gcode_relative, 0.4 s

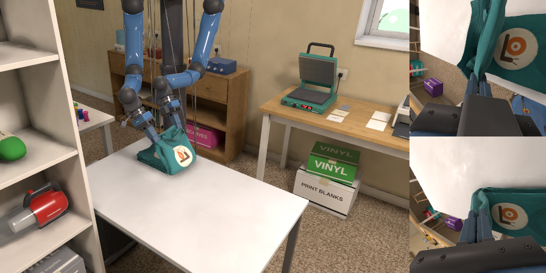R 664 -146 159, 32 48 -82, -59 -57 -57, 7. L 558 -35 159, 49 30 -82, -59 -57 -57, 7. Base. Camera 1889 -149 823, -87 16 -47, 17 99 2

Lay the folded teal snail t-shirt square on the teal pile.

T1 G91 G1 X-8.9 Y-8.8 Z-8.5 A0.6 B-0.1 C0.1 S7.6
T2 G91 G1 X-9.2 Y-8.8 Z-8.8 A0.0 B0.0 C0.0 S6.5
